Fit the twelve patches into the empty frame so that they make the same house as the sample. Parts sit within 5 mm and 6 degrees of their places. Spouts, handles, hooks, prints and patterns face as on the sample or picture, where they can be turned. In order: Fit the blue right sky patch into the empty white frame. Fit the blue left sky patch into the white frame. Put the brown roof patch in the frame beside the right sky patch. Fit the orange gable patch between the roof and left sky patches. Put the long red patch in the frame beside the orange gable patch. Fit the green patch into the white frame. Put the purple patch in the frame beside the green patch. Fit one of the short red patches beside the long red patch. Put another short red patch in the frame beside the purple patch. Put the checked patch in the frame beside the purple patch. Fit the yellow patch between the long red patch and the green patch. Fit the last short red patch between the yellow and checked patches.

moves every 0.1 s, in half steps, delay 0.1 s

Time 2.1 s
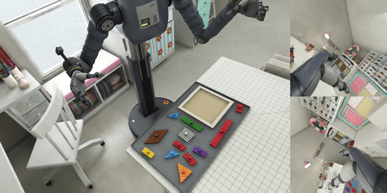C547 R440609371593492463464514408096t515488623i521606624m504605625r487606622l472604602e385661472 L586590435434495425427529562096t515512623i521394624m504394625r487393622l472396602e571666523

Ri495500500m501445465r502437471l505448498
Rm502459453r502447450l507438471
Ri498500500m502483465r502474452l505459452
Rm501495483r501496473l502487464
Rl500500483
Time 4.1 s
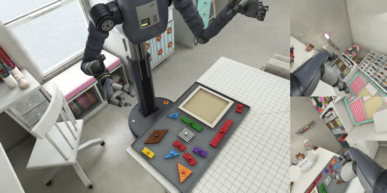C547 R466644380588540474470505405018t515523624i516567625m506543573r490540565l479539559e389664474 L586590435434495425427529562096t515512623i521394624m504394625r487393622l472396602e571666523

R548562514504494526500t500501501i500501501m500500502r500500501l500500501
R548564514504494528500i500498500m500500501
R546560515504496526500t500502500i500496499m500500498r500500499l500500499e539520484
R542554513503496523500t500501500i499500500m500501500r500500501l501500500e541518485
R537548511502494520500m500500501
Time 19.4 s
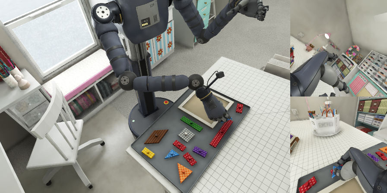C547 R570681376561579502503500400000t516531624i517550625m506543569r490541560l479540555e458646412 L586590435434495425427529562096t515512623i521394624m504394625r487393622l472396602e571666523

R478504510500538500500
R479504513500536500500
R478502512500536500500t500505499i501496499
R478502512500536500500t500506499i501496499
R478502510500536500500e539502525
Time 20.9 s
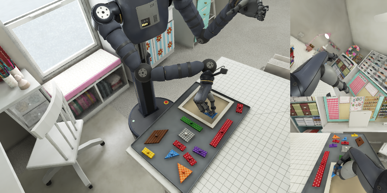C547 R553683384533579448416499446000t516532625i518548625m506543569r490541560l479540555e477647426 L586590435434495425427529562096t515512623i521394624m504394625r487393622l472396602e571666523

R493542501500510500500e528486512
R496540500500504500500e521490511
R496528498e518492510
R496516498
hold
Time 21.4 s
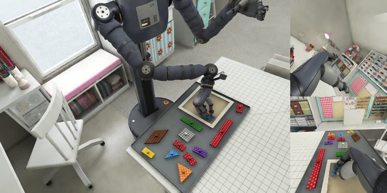C547 R552691385529578445412499452000t516532624i518548625m506543569r490541560l479540555e480645426 L586590435434495425427529562096t515512623i521394624m504394625r487393622l472396602e571666523

hold
hold
R496510488502496501500
R495510481502492501500e503490493
R496510474502490501500e500486485
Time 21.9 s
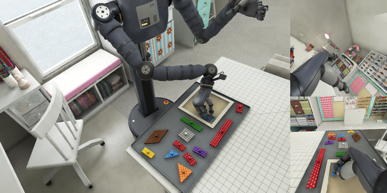C547 R552691384531579446413500450000t516532624i518547624m506543569r490541560l479540555e480645426 L586590436434495425427529562096t515512623i521394624m504394625r487393622l472396602e571666523

R495510470502488501500e499488487
R496510474502490501500e500488489
R497510481500492500500e505488493
R496512488e512490498
R496514490e514490502
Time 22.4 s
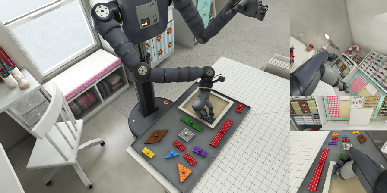C547 R552691380536578449418500443000t516532624i518547624m506543569r490541560l479540555e476643420 L586590436434495425427529562096t515512623i521394624m504394625r487393622l472396602e571666523

R496514488501500503500
hold
hold
hold
R499510493500506500500
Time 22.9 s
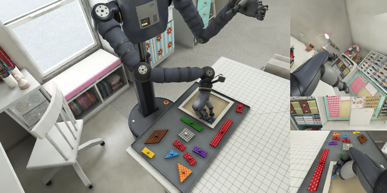C547 R552691380536578449418500443000t516532624i518547624m506543569r490541560l479540555e476641419 L586590436434495425427529562096t515512623i521394624m504394625r487393622l472396602e571666523

R500508494500510500500
R500508494502510501500
hold
R498508495499504502500t500506499i500498499
hold
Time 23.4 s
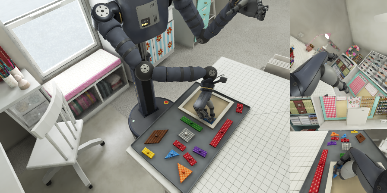C547 R553691379533578447414501448000t516533624i518547624m506543569r490541560l479540555e479641421 L586590435434495425427529562096t515512623i521394624m504394625r487393622l472396602e571666523

hold
hold
Rt499505499
R497508497t500501500i500500501
Rt500499500i500501500
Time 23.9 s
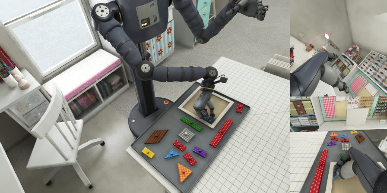C547 R553691379532578446414500449000t516533625i518546624m506543569r490541560l479540555e480641421 L586590435434495425427529562096t515512623i521394624m504394625r487393622l472396602e571666523

Rt500497500i500502501
Rt500496500i500503501
Rt499495500i499504501
Rt498486500i498517501m500500503r500500502l500500502
Rt497483500i498518501m500500504l500499503
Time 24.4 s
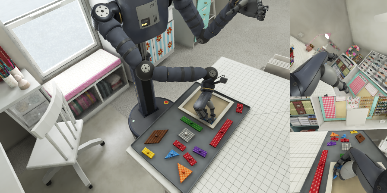C547 R552691379532578446414500449001t518531624i517550625m506543569r490541560l479540555e480641421 L586590435434495425427529562096t515512623i521394624m504394625r487393622l472396602e571666523

Rt496483499i498517500m500500504l500498503
Rt497491499i498514500r500500502l500499503
Rt499503500i498512500m500500502
Rt500509501i498510501r500500502
Rt501511501r500500502
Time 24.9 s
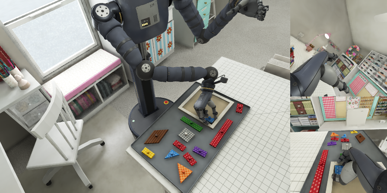C547 R553691379532578446414500449025t514516624i515568624m507543574r490541564l479539559e480641421 L586590435434495425427529562096t515512623i521394624m504394625r487393622l472396602e571666523

hold
R494504498r500499501
R494502498
R495498496i499504501
R498490499i500496500
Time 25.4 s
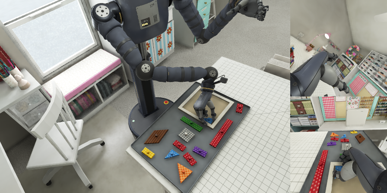C547 R552691379531578446414500449019t515525624i514574625m507543574r491540566l479539559e480641421 L586590435434495425427529562096t515512623i521394624m504394625r487393622l472396602e571666523

R498482499i501494500
R491482496
R486484492e500486489
R489492491
hold
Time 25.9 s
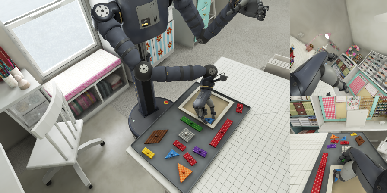C547 R551686378532578447414500449016t515525624i515569625m507543574r491540566l479539559e478639418 L586590435434495425427529562096t515512623i521394624m504394625r487393622l472396602e571666523

hold
hold
hold
hold
R497502501499494497500
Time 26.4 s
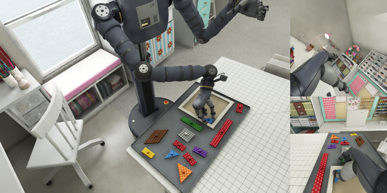C547 R551686378532578447414500449016t515525624i515569625m507543574r491540566l479539559e477639418 L586590435434495425427529562096t515512623i521394624m504394625r487393622l472396602e571666523

R496502505497488497500
R495504507495482496500
R496504509493476495500
R495504511493472495500
R495504511493472495500
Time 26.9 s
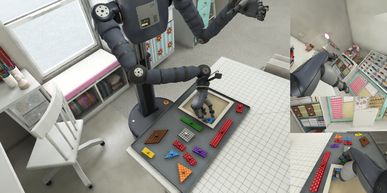C547 R551686380542575449423500436016t515525624i515569625m507543574r491540566l479539559e471641415 L586590435434495425427529562096t515512623i521394624m504394625r487393622l472396602e571666523

R496504509493476495500e477514499
R497504507496482494500e483516504
R498504506497488497500e492510503
R498502504499492497500
hold
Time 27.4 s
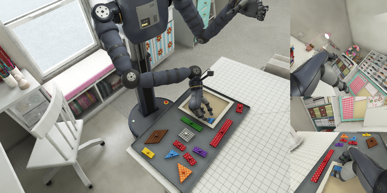C547 R551687382554571455436500423016t515525624i515569625m507543574r491540566l479539559e462644412 L586590435434495425427529562096t515512623i521394624m504394625r487393622l472396602e571666523

R498502499500498500500
hold
hold
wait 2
R498516495t500505500i500495500
R498528495e513516521
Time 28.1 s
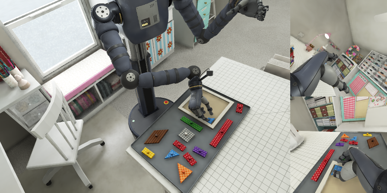C547 R551687382555571455437500422016t515526624i515569625m507543574r491540566l479539559e461644412 L586590435434495425427529562096t515512623i521394624m504394625r487393622l472396602e571666522

R497526497i500495500e511520524
R498516499t499504500i500495500e513516521
R498508499498500499500t499504500i500495500
Rt500504500i501494500
Ri500493500
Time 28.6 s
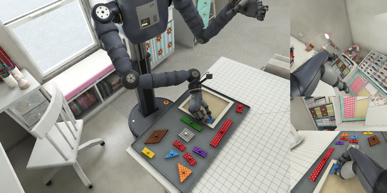C547 R551691382555570454437499423005t515532625i516561626m507543574r491540566l479539559e461647415 L586590435434495425427529562096t515512623i521394624m504394625r487393622l472396602e571666523

Rt500499500i500494500
Rt500502499i500497499
Rt500506499i501494498m500500498r500500499l500500499
Ri501495498m500500497r500500497l500501498
Rm500500497l501500497
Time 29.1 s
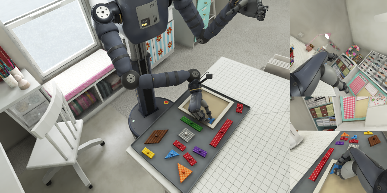C547 R551691382555570455437499423003t515533625i516558626m507543573r491540565l478539559e461647415 L586590435434495425427529562096t515512623i521394624m504394625r487393622l472396602e571666523

Rm500500497r500500497l501500497
Rt500505498m500500497r499501498l500501498
hold
hold
R499504497
R502504494
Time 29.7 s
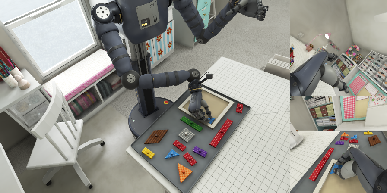C547 R551691382555570455437499423003t515533624i516558626m507544569r490541561l478540555e461647415 L586590435434495425427529562096t515512623i521394624m504394625r487393622l472396602e571666523

R503504493
R504502491
R501502492
R501502492
R500504494
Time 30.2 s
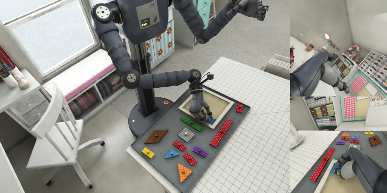C547 R552691381555570455437499422002t515533624i516556626m507544569r490541561l478540555e462647415 L586590435434495425427529562096t515512623i521394624m504394625r487393622l472396602e571666523

R500506496
hold
hold
hold
R501504498
